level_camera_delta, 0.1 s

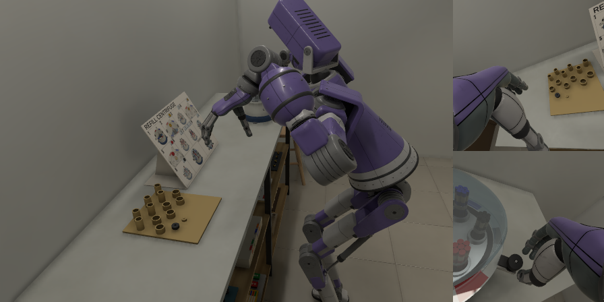R 232 592 1965, 0 100 -1, -57 1 82, 27, tips 16 25 125, 24 69 125, 6 67 125, -10 40 66. L -24 390 865, 0 100 0, 99 0 11, 96, tips 15 12 123, 21 -106 124, 4 -106 125, -13 -107 122. Base. Camera 731, -3 45 89, 100 7 0

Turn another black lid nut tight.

R471499489501500500499t500500500i500499500m500501501r500500500 L498501500500500500500 B500500499
